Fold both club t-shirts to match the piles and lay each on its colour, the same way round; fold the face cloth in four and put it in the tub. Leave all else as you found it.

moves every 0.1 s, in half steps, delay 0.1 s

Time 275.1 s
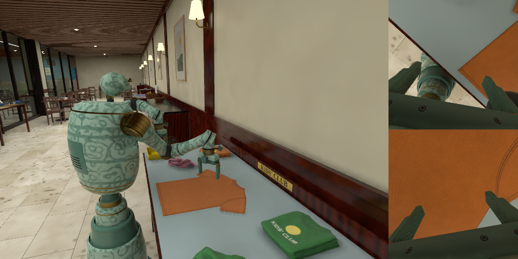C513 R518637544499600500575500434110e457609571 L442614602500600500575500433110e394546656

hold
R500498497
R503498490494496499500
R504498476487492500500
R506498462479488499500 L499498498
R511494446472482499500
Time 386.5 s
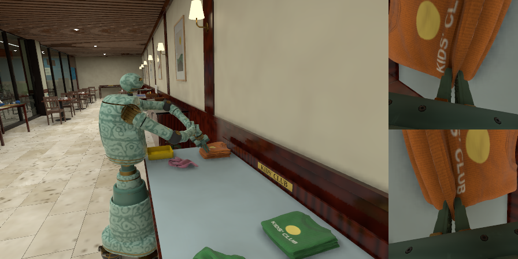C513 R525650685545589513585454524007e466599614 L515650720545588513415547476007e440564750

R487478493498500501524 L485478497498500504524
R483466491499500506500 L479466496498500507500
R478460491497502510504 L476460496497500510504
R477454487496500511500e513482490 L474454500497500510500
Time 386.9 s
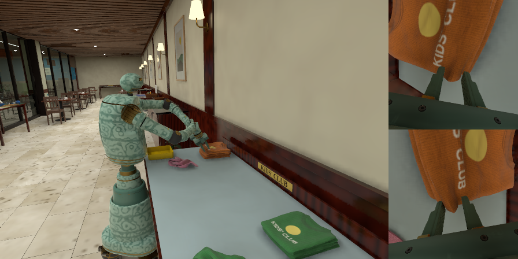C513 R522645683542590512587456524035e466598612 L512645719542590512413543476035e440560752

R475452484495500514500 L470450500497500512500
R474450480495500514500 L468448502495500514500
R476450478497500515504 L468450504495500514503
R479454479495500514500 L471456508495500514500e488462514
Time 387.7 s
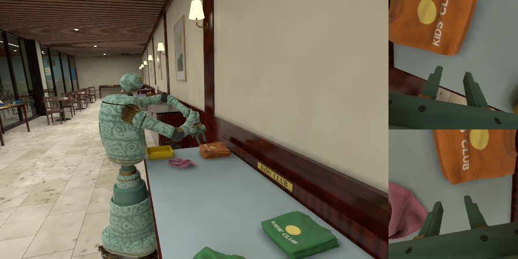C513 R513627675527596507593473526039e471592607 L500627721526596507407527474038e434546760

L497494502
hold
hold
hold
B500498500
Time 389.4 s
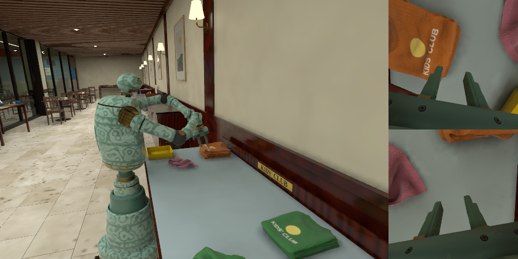C513 R517626646525597506593475526039e476591580 L503626694525597507407526474038e437545734

B494451501
B493448500
B493446501
B493443501
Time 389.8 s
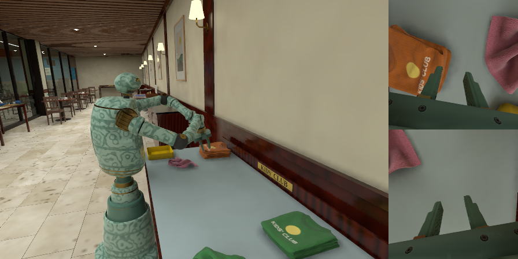C513 R520626625525597506593475526039e478591560 L506626673525597507407526474038e439545714

B493441501
B492439501
B492437501
B492437501
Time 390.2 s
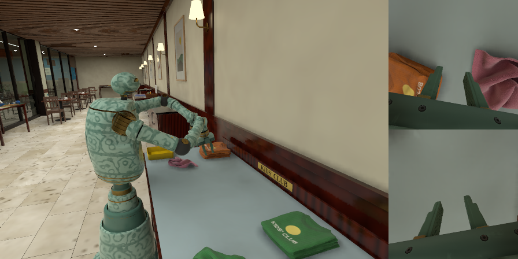C513 R523626601525597507593475526039e482591535 L510626648525597507407526473038e443545689

B492436501
B491435501
B491434501
B492434501
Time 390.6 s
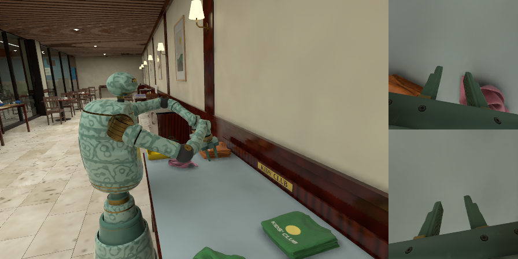C513 R527626574525597507593475526039e486591509 L513626621525597507407526473038e446545662

B492435501
B492435501
B492436501
B492436501
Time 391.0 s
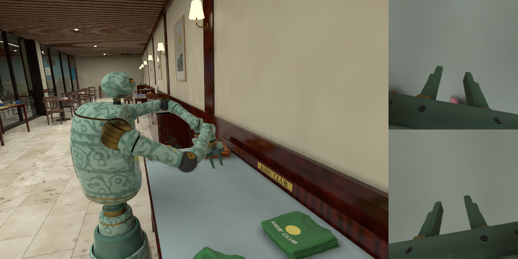C513 R531626547525597507593475527039e490591481 L517626594525597507407526473038e450545635

B492438501
B492439501
B492441501
B493442501
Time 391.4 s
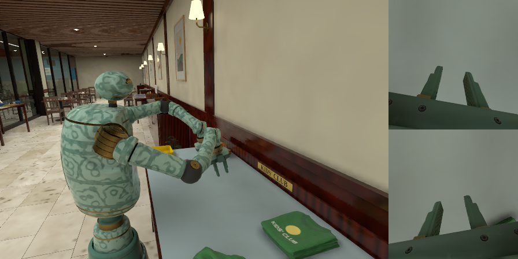C513 R535626521525597507593475527039e495591455 L521626568525597507407526473038e454545608

B493445501
B493447501
B493450501
B494453500
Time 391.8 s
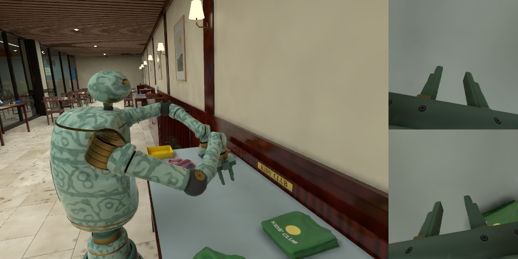C513 R539626498524597507593475527039e498591432 L524626545525597507407526472038e457545585

B495456500
B495459501
B495463501
B496466500
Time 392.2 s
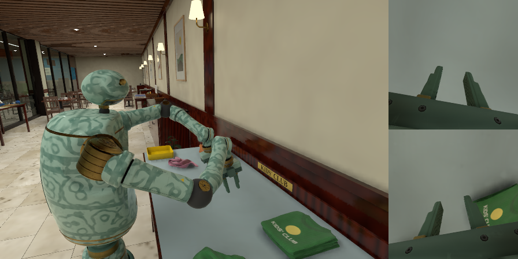C513 R542626480524597507593475527039e501591413 L527626527524597507407526472038e460545566

B496469500
L500500500 B496473501
B497478501
B498481500
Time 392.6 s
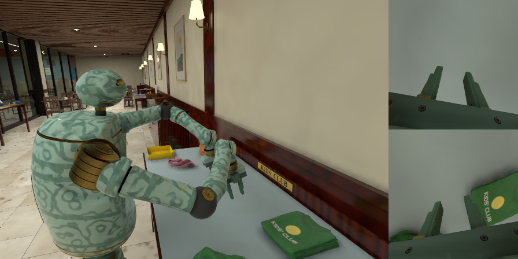C513 R543626468524597507593475527039e503591400 L529626515524597507407526472038e462545553

B498485500
B499489500
B499494500
hold
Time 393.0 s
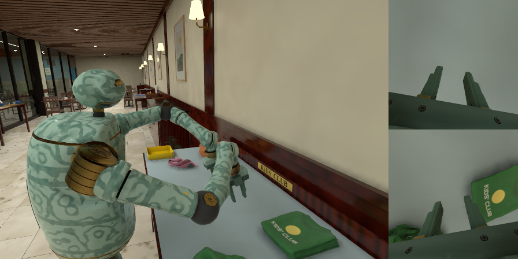C513 R544626462524597507593474527039e505591394 L530626509525597507407526472038e463545546

hold
hold
hold
R499498496500500500503
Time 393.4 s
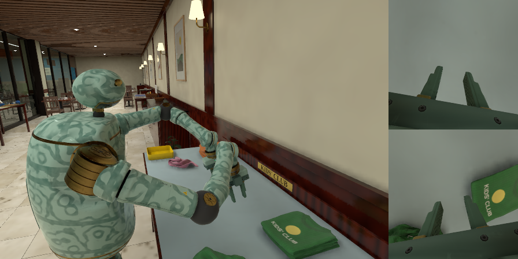C513 R544626462524597507593475528039e505591393 L530626509525597507407526472038e463545546

R493496478500500503500
R487494457498500504504
R482490438499500506500
R478488426498500507504
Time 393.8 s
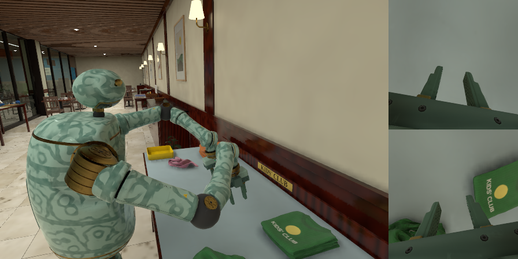C513 R543625456523597506593476528046e505591389 L530626509525597507407526472038e463545546

R476488413497500510500
R474488404496500511505
R472486398497500512500
R470484392497500512505
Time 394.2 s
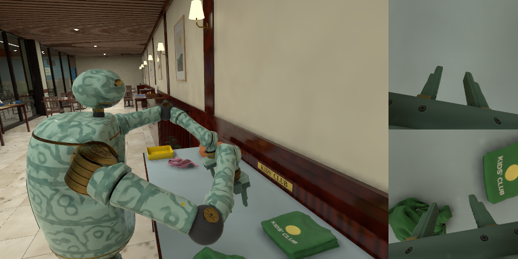C513 R538622438517598505594482528055e505589372 L530626509525597507407526472038e463545546

R470484389495500514500e477480404
R470484389495500514504
R469486395496500511500
R471486401496500511504
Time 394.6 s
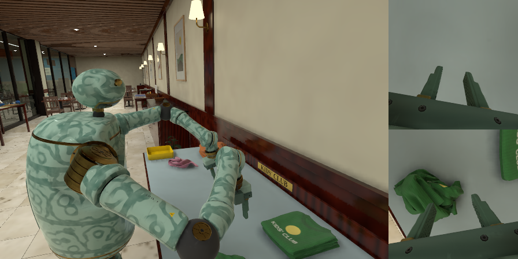C513 R532619415509600503595491528064e500585352 L530626509525597507407526472038e463545546

R475486408496500511500
R478486419497500510500
R480488432497500510500
R483492445498500507500
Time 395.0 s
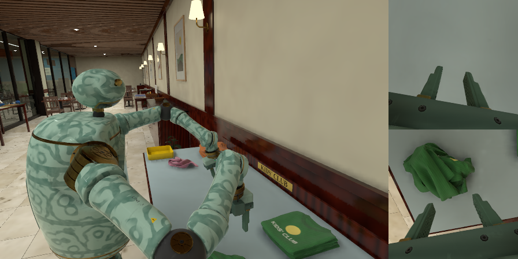C513 R527616397503600501596497529068e493579336 L530626509525597507407526472038e463545546

R491496469
R496498488498500501503
hold
hold
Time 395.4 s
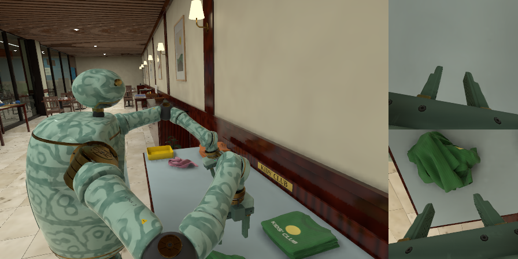C513 R525616391500600500596500529071e489576330 L530626509525597507407526472038e463545546

hold
hold
R503514500500496500495e498516504
R507528500500490500488e495528506
R509540498500484500500
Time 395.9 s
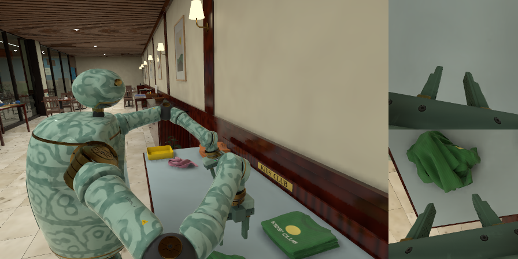C513 R526618391500600500595500531059e489577331 L530626509525597507407526472038e463545546

R510546500500482500492
R510556500500478500500
R510562500500476500491
R507564500502476499500
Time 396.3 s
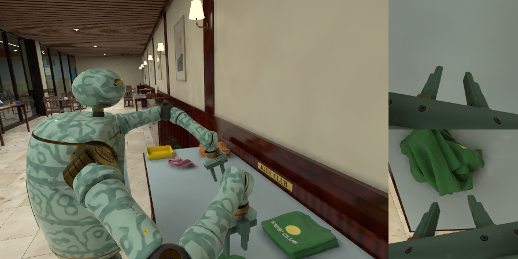C513 R528629391499600500590501544042e487584333 L530626509525597507407526472038e463545546

R504564499502476499496
R503564498500480500500
R502562499500486500500
R500558500499492498500
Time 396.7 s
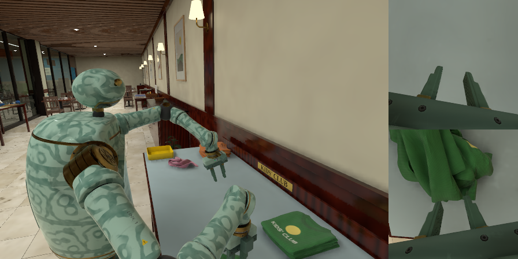C513 R529642391499600500582501558038e484592335 L530626509525597507407526472038e463545546

R498552501
R498542501e487528510
R500534500
R500520500
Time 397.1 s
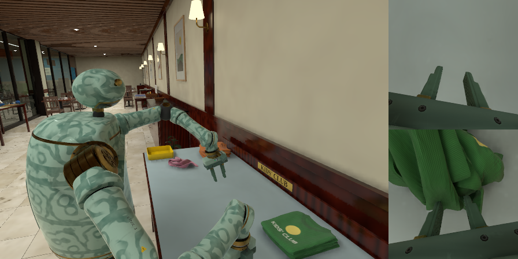C513 R529653391499600500580501560038e481598337 L530626509525597507407526472038e463545546

hold
hold
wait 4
R500502500
R500504500
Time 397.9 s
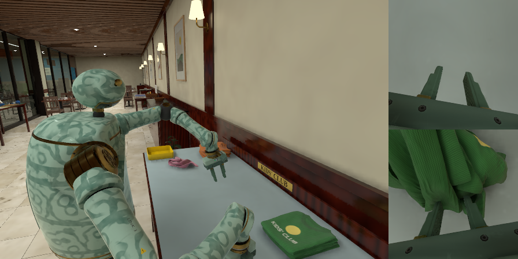C513 R529655391500600500580500560038e481600337 L530626509525597507407526472038e463545546

R497506500
R497506500
R498504501
R500504500
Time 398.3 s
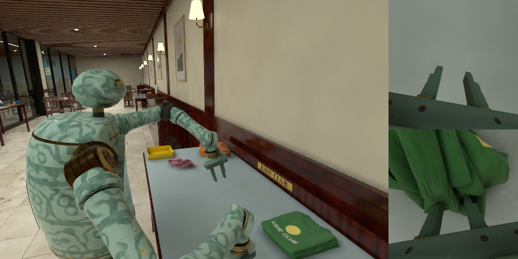C513 R529656391500600500580500560038e480601338 L530626509525597507407526472038e463545546

hold
R500502500502500499500
hold
R497500500500500500495
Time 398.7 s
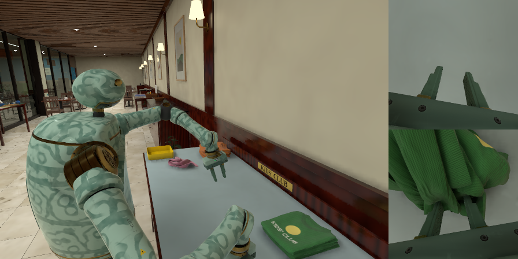C513 R529657391500600500580500559038e480601338 L530626509525597507407526472038e463545546

hold
hold
hold
R500500500500500500490
R499500498
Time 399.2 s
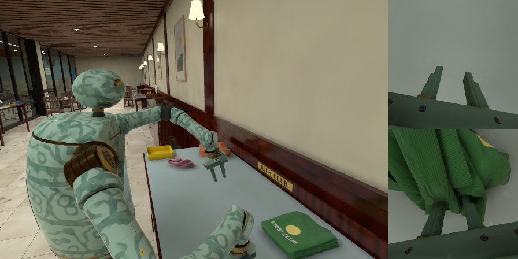C513 R529657391500600500580500560033e480601338 L530626509525597507407526472038e463545546

R498498497500500500490
R496498498
R496500498500500500493
R496500498500500500493
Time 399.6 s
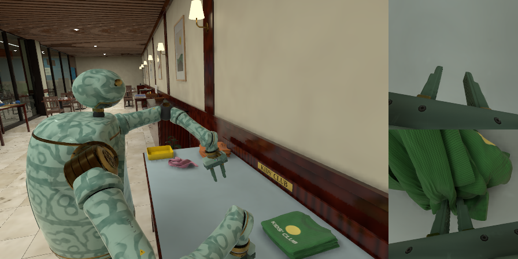C513 R529657390500600500580500560013e480601337 L530626509525597507407526472038e463545546

hold
hold
hold
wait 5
R498482501 L497496502496500498503
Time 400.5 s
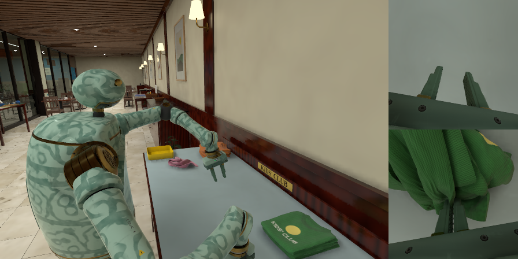C513 R528657390500600500580500560004e479601337 L530626509525597507407526472038e463545546

R498462501500502500500 L495492504490500497504
R498450504500504500500 L492490506486500495500
R496446505500504500500 L490490507485502494500
R496440505500504500500 L492490506485502494500
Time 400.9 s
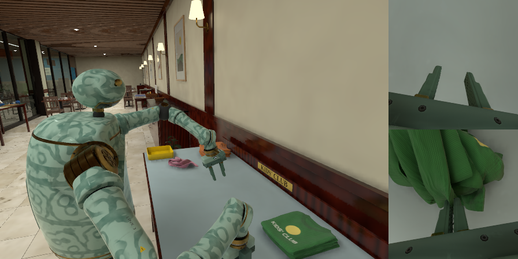C513 R528649391500600500581500558004e481598336 L529624510527596500408526470042e460545549

R496434505500506500500 L492488506482500493505
R496430508500506500500 L490488507482500493500
R496424511500506500500 L489486509481502492500
R495420514500506500500 L489484509478502491500
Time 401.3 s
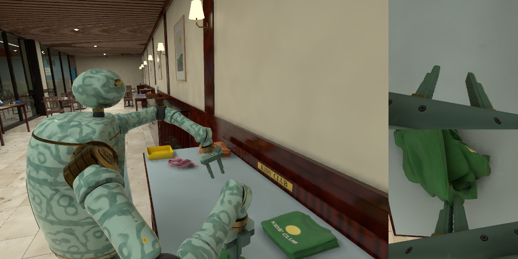C513 R528635392501600500584499555004e485591334 L527622511532594488409526468047e454547556

R497416512500506500500 L489484509477500493505
R495412514502506496500e521460501 L488484507477500493500
R495408516504508489500 L488482507477502493500
R493404520506510485500 L486480508475502494500
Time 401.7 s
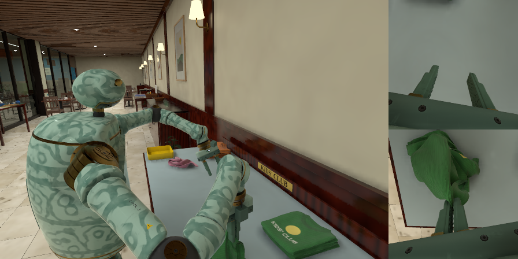C513 R527617395503600501586497551004e490581334 L525619513537589473410526464052e445550563

R493402523506512485500 L485480507474500495504
R494400525506512485500 L484480505474500495500
R495398526506510485500 L485480504475502494503
R494396528506510485500 L485480504475502494500
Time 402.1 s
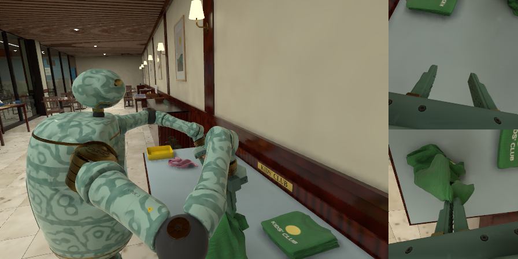C513 R526596400515599505589484543004e494570334 L522614514540581457411522460059e437554569

R495396529508512484500 L487480503472502494500
R498394530510510480500 L487482500471502495500
R499394528512508476500e507430512 L489482499474502495504
R502394529512506473500 L488482497474502495500
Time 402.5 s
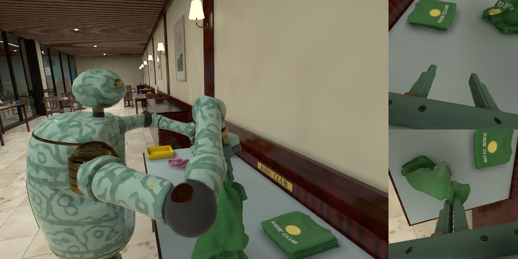C513 R525574406529595509589470535004e498556337 L520610515542569441411517457063e430559572

R506394528512504470500 L488482497474504495503
R510394530512504470500 L489484499472504496500
R513396530512504470500 L490484497472504496500
R514400532511504469500e502448526 L489484496475502497500
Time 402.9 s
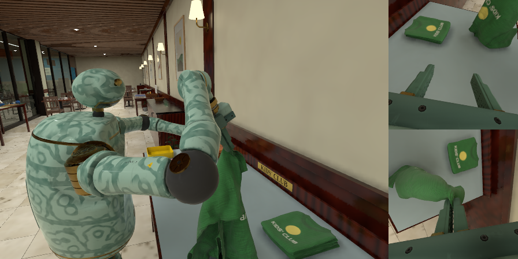C513 R527552412549586515581449528004e499543341 L517607514542555428411511456066e425564574

R516404531512504470500e500450526 L489484496476502496503
R517408532511504471500e503460530 L489486496476504496500e486536498
R517414532511504471500e510470535 L491488495476504496500e488540497
R520420535511502471500 L491490495479502496500e489534496
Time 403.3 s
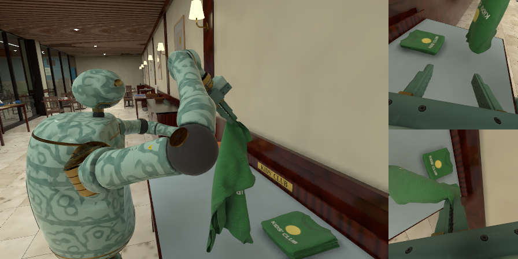C513 R530532419566573520569431522004e500532347 L515603514542540418410506457069e422570574

R521424534510500470500 L492490493482500496500e489528496
R523430533508500471500 L493490490482500496500e491528495
R526434533508500474500 L493492488484502495500e492532493
R527440535509500475500 L496492488485502497500e494534492
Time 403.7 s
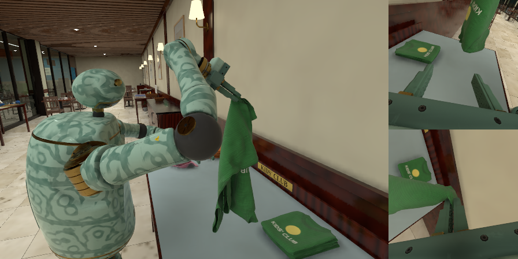C513 R535516426579557523554418516004e502529355 L514601512542527413410503457069e420576573

R526444533507500477500 L496494488486500495500e493536490
R523450530506500478500 L494494489488500497500e493534490
R521454527506500478500 L494494489488500497500e494530489
R521460524505500481500 L495494491490500497500e497526490
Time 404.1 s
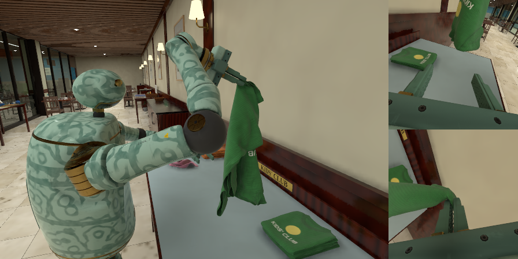C513 R541505433587543526541410512004e506529365 L513600510542518411410501457069e418583571

R519466521506500485500 L497496492492500496500e498522491
R511480514504500492500 L498498494e500516493
L500498497497500500500e500506497
R499496498500500497500
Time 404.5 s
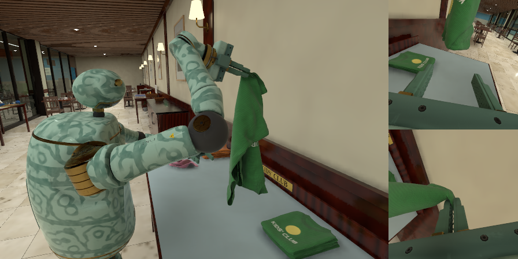C513 R544500437590535527533406510004e508531372 L513600509543512410410500457069e417588569

hold
hold
R497500500
hold
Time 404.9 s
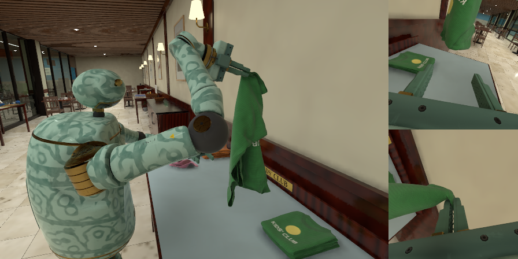C513 R544499437590534527532406510004e508531372 L513600509543512410410500457069e417588569

hold
hold
hold
hold
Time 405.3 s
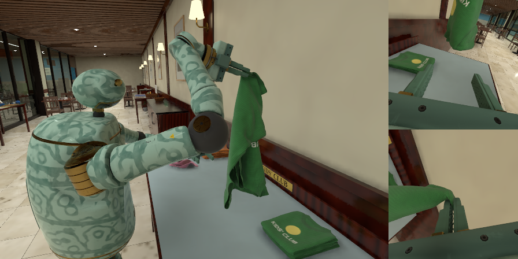C513 R544500437590534527532406510004e508531372 L513600509543512410410500457069e417588569

hold
hold
hold
hold
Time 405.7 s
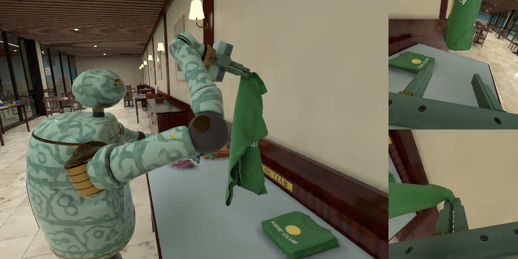C513 R544500437590534527532406510004e508531372 L513600509543512410410500457069e417588569

hold
hold
hold
hold
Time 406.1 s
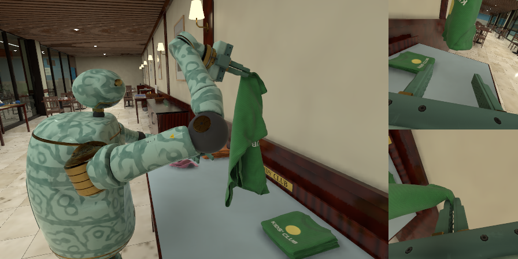C513 R544500437590534527532406510004e508531372 L513600509543512410410500457069e417588569

hold
hold
hold
hold
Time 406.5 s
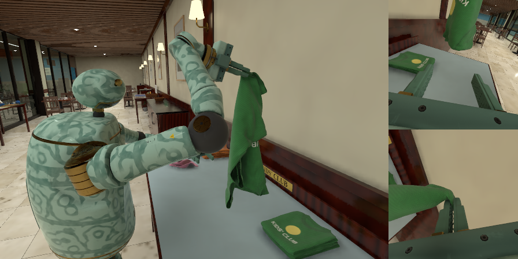C513 R544500437590534527532406510004e508531372 L513600509543512410410500457069e417588569

hold
hold
hold
hold
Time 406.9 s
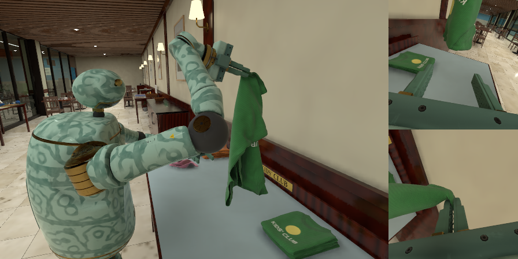C513 R544500437590534527532406510004e508531372 L513600509543512410410500457069e417588569

hold
hold
hold
hold
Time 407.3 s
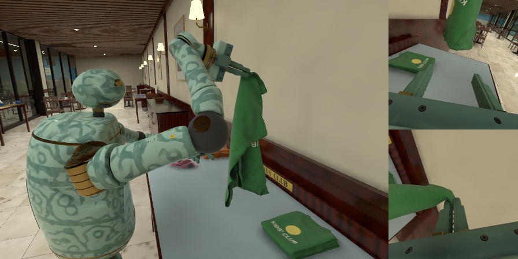C513 R544500437590534527532406510004e508531372 L513600509543512410410500457069e417588569

hold
hold
hold
hold
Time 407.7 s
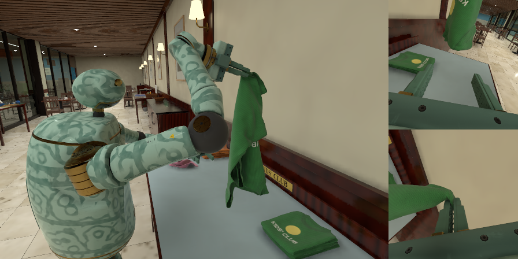C513 R544500437590534527532406510004e508531372 L513600509543512410410500457069e417588569

hold
hold
hold
hold
R499512498500500503500 L501486494e502504499
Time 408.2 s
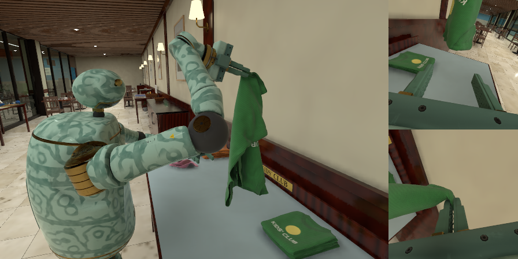C513 R544500437590534527532406510004e508531372 L513600509543512410410500457069e417588569

R498528501499500506500 L504474489e505508496
R500544500498500507500 L507462482e508508494
R499552498497500510500 L508456481e512504493
R499558498496500511500 L509450478e518502494
